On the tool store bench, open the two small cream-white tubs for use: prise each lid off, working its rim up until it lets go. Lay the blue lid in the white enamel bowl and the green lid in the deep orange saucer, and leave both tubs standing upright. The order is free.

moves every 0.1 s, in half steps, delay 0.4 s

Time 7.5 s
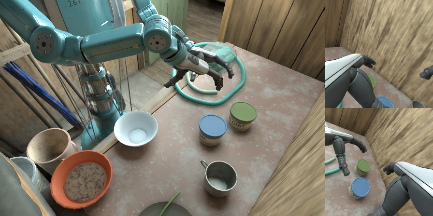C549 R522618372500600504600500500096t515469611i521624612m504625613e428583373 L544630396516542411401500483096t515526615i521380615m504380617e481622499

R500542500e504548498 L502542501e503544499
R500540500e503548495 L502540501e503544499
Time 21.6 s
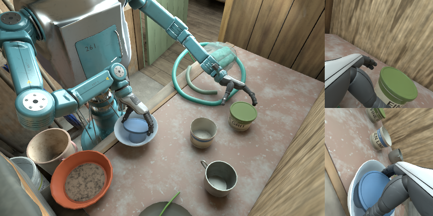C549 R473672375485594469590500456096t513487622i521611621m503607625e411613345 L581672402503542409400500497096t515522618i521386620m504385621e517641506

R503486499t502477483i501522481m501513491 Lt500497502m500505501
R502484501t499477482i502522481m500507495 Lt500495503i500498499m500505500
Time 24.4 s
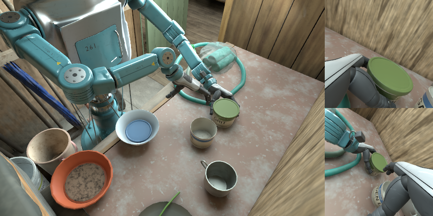C549 R526657396497600496599502488096t515469612i521625612m504625613e438606364 L563678397489542410401500512090t514505624i521399625m505401625e513645505

R528504508 L454498513500512500500
R519502507504498498500 L466498509500510500500
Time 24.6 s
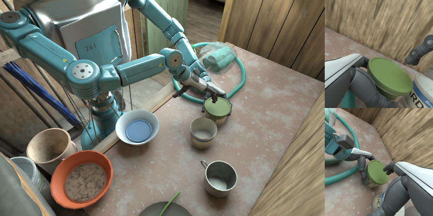C549 R532658399498600499600502491096t515469612i521625612m504625613e441607369 L555678399483542411402500518091t514505624i521397625m504401625e512645511

R511502505 L482500505
hold
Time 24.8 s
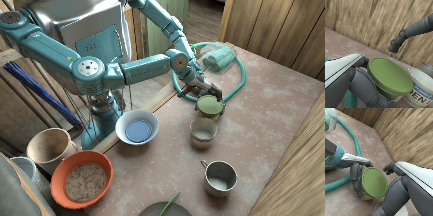C549 R537659400499600502600501494096t515469612i521625612m504625613e444607374 L548678401478542412403500524091t514505624i521397625m504402625e512644515

R500500500
hold
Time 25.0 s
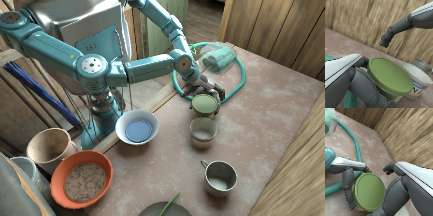C549 R539659401499600503600501496096t515469612i521625612m504625613e446608377 L543678403475542413404500528091t514505624i521397625m504402625e511644518

R500502500t500502501i500497502m500497502
R500518500500498500500t500505503i500495504m500495504
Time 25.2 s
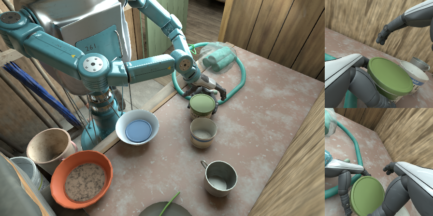C549 R541660402500600504600500496096t515469612i521625612m504625613e447608379 L541678403473542413404500530091t514505624i521397625m504402625e511644519

R499534502i500495504m500495504
R498540503i500495504m500495504
R499538502i500495504m500494504
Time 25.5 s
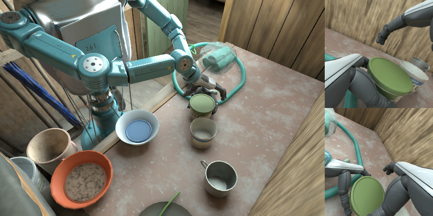C549 R541660402500600504600500496096t515469612i521625612m504625613e447608379 L542678403473542413405500530091t514505624i521397625m504402625e511644520

R499532502498500499500t500501501i500495504m500494504
R499522502t500502502i500494504m500494504
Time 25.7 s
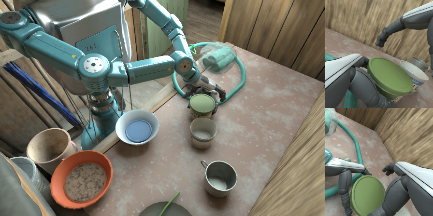C549 R540662402500600504600500497096t516471613i521621614m504622616e447608379 L542678403473542413405500530091t514505624i521397625m504402625e511644520

R497512501t500503502i500492504m500495503
R496504500t500505502i500495503m500494503
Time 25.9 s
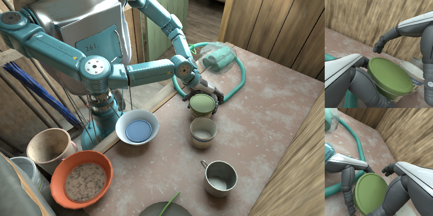C549 R540666402500600504600500497096t516473615i521619616m504619618e447611380 L542678403473542413405500530091t514505624i521397625m504402625e511644520

Rt500505503i500498501m500494503
Rt500504502m500495502
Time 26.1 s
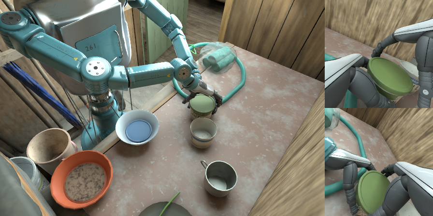C549 R540669402500600503600500497096t516474615i521616619m504615621e446612381 L542678403473542413405500530091t514505624i521397625m504402625e511644520

Rt500503502m500499500
Rt500503502m500501500
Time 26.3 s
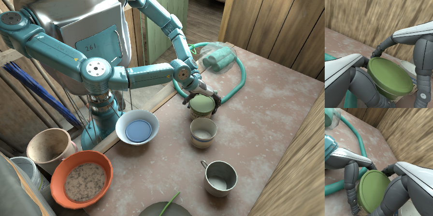C549 R540670402501600503600499497096t516476617i521613620m504612623e446613381 L541678403473542413405500530091t514506624i520397625m504402625e511644520

Rt500505503
Rt500505503
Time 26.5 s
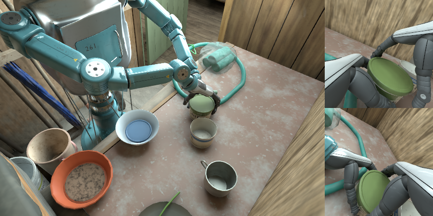C549 R540670402501600503600499497096t515479619i521614620m504609624e446613381 L541678403473542413405500530091t514506624i520398625m504402625e511644519

Rt500506503i500497501m500499500
Rt500506502
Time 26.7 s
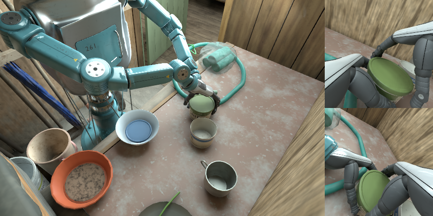C549 R540670402501600503600499497096t515481620i521614620m504609624e446613381 L541678403473542413405500530091t514506624i520398625m504402625e511644519

Rt500508502i500492503m500496500
Ri500491504m500495501
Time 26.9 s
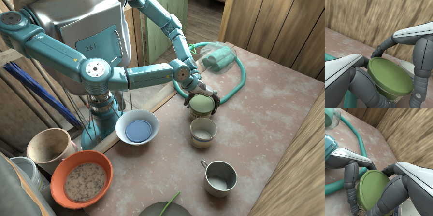C549 R540670402501600503600499497096t515484621i521614620m504610624e446613381 L541678403473542413405500530091t514506624i520398625m504402625e511644520

Rt500506502i499490504m500494501
Rt499506502i499490504
Rt500508502i499490504
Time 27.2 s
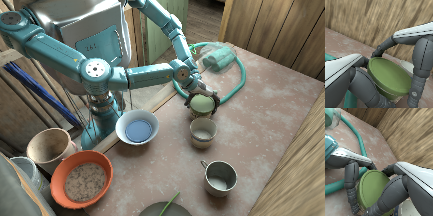C549 R540670402501600503600500497096t515489623i522614620m504609624e446613380 L541678403473542413405500530091t514506624i520398625m504402625e511644519

Rt500512503
hold
Rt500512503i499488504m501494501
Lt505449496i500526504m499520499
Rt500514503i499486504m501493501
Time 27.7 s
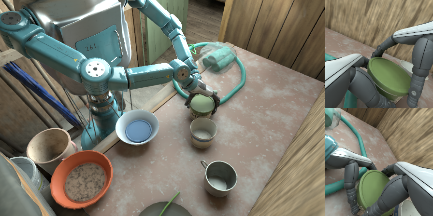C549 R540670402501600503600499497096t515488623i522613621m504608624e446613381 L541678403473542413405500530091t514506624i521398625m504402625e511644519

hold
R498498499t500516503i499486504m500493501
R498494499t500517503m500492501
R500490500t500518504i499486505 L502502501
R500486500 L502506501
R501482503t500520504i499484505m501490502
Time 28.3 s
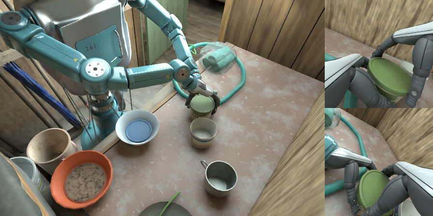C549 R540670402501600503600499497096t515489623i522611621m504608624e446613381 L541678403473542413405500530091t515506624i521397625m504402626e511644519

R501478503
R501478503t500523504i499483505
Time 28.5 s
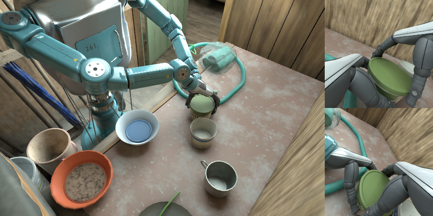C549 R540670402500600503600500497096t515490623i522611621m504608624e446613380 L541678403473542413405500530091t515506624i521397625m503403626e511644519

R501482498e502484494 L500502500
R501482498t500526504i498483505m501489501e502484494 L500500500
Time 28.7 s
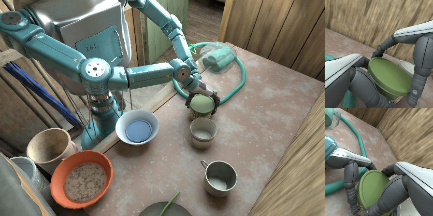C549 R540669402500600503600500497096t515489623i522612621m504608625e446613380 L541678403473542413405500530091t515506624i521397625m504403626e510644519

R500482500 L500496500
R500490500t500528504i498482505 L500496500502500501500
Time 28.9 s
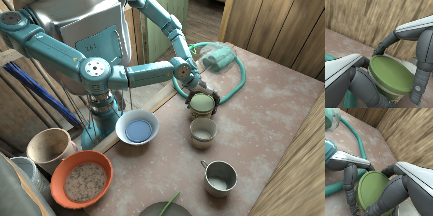C549 R540667402500600503600500497096t515489623i522610622m504607625e446612380 L541679403473542413405501530091t515506624i521397625m504403626e510644519

Rt500529504i498481505m501489501
R500498500t500531504
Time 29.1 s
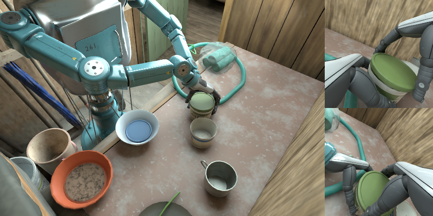C549 R540665402500600503600500497096t515489623i522610622m504607625e446611379 L542679403473542413405500530091t516506624i521397625m504403626e510644519

Lt503448496m501520499
R498498499t501533504i498479505m501488501
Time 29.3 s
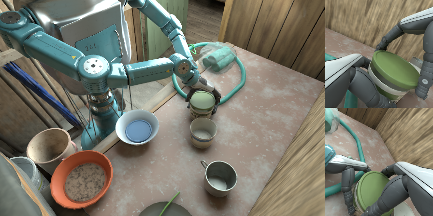C549 R540663402500600503600500497096t515489623i522610622m504606625e446609379 L542678403473542413404500530091t516506624i521397625m504403626e510644519

R490488494500502500500
R481476485499506502500 L504500498
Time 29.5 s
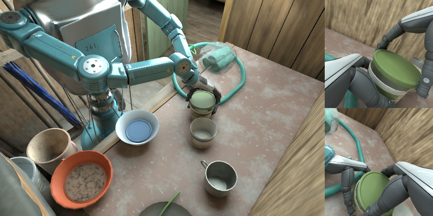C549 R540663402500600503600500497096t515489623i522610622m504606625e446609378 L542678403473542413404500530091t515506624i521397625m503403626e511644520

R469466478499510502500 L524500492500494500500
R459462471498512503500 L547498485500488500500
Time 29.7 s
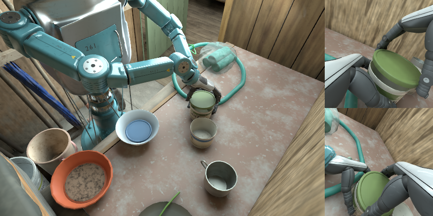C549 R540663402500600503600500497096t515489623i522610622m504606625e446609378 L542678403473542413404500530091t515506624i521397625m503403626e511644520

R452460464496514502500 L566498483500484500500
R450460463496516502500 L574500481500482500500
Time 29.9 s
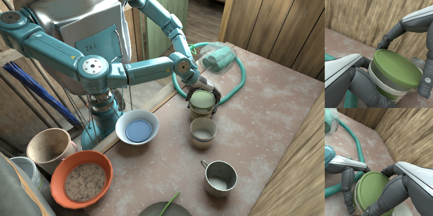C549 R539662402500600503600500496096t515489623i522609622m503606625e446609377 L542678403473542413404500530091t515506624i521397625m504403626e511644519

R446462463498516503500 L575500479502480501500
R446466463497516505500e467476455 L575500479503480499500
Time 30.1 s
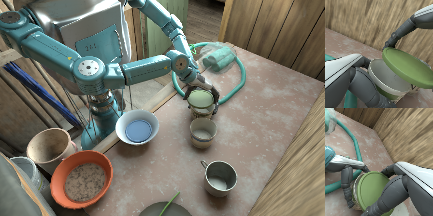C549 R536658400500600503600500493096t515489623i522609622m503606625e444607373 L543678402474542413404500528091t515506624i521397625m504403626e511644518

R445470460497516505500e466476457 L576500478501480498500
R445472460495516504500e466480461 L575500479500482500500
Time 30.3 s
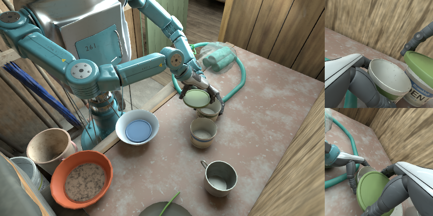C549 R531654396499600501599501488096t515489623i522609622m503606625e440606367 L550678400479542412403500523091t515506624i521397625m504403626e512644515

R448476462496516502500e465484466 L567500481500482500500
R454478468498514503500t500534503m502487501 L557500485500484500500
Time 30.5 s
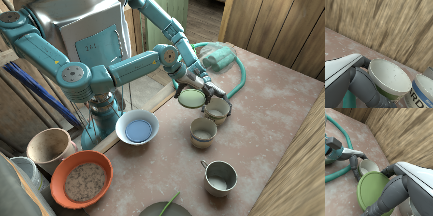C549 R525650392499600500598501482096t515489623i522609622m503606625e437604362 L559678398485542410401499516091t515506624i521397625m504403626e513645510

R462484473498512503500 L544500488502488501500
R472488480498510503500 L531500492502492501500
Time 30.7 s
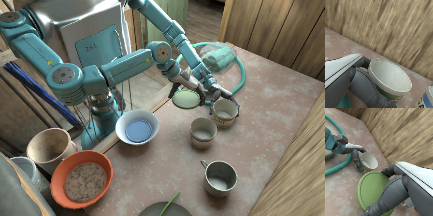C549 R519647388498600499597502476096t515489623i522609622m503606625e433602357 L567678396491542410400500509091t515506624i521397625m504403626e513645504

R483492489 L517500496t502448496i499526504
L506500499
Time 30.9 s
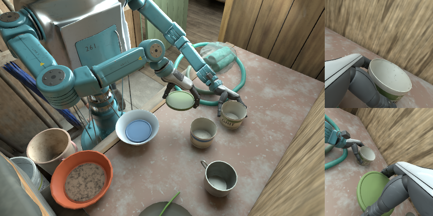C549 R514644383497600498595502470096t515489623i522609622m503606625e429600353 L575678394497542409400500503091t515506624i521397625m504403626e514644498

R500500500
hold
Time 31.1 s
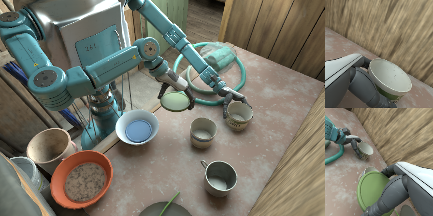C549 R509642381496600497594503466096t515489623i522609622m504606625e426599351 L580678392501542409400499499091t515506624i521397625m504403626e514644493

hold
hold
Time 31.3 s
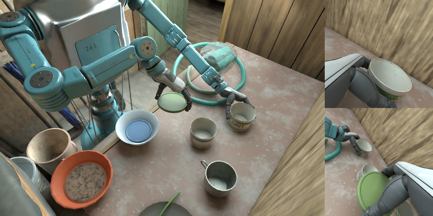C549 R507641379495600497593503464096t515489623i522609622m504606625e425598350 L582678392502542409400499497091t515506624i521397625m504403626e515643491

hold
Rt501534504i497481505
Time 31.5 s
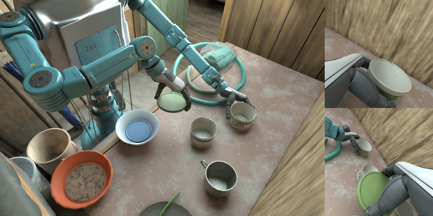C549 R507641379495600497593503464096t515489623i522609622m504606625e425598350 L582678392502542409400499497091t514506624i521397625m504402626e515643491

R497502501e499518502
R494504498497498501500e497536505
R490506494494500501500e496550507
R485508486494504501500e492558509
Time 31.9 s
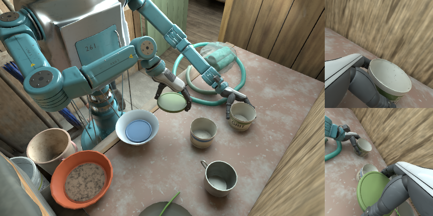C549 R507641379495600497593504464096t515489623i522609622m504606625e425598350 L582678392502542409400499497091t514506624i521397625m504402626e515643491

R478512472494508501500e484570511
R468514453493512500500e474578512
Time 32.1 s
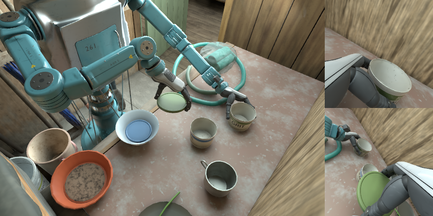C549 R507641379495600496593504464096t515489623i521610622m504606625e425599350 L582678392502542409400499497091t514506624i521397625m504402626e515643491

R454520435492520502500e464584512
R439528418492526505500e451586514
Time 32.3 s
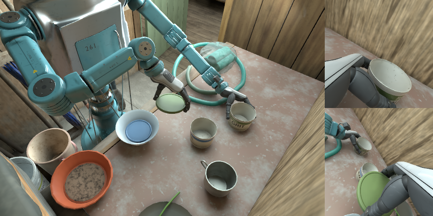C549 R506642378495600494593503463096t515489623i521610622m504606625e424604351 L582678392502542409400499497091t514506624i521397625m504402626e515643491

R425536406492532505500e439586518
R407542400492536505500e426582519
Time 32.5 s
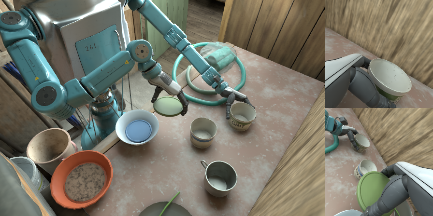C549 R503643375494600493592502460096t516489623i521610622m504606625e423612352 L582678392502542409400499497091t514506624i521397625m504402626e515643491

R393544400492538505500e418576521 Lt504448496i499525504
R384544407492538505500e413568525
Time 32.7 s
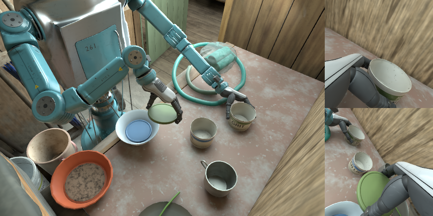C549 R498645367493599491588502453096t516489623i521610622m504606625e419621353 L582678392502542409400499497091t514506624i521397625m504402626e515643491

R379544418492538505500e411560528
R377540428494536506500e414550530
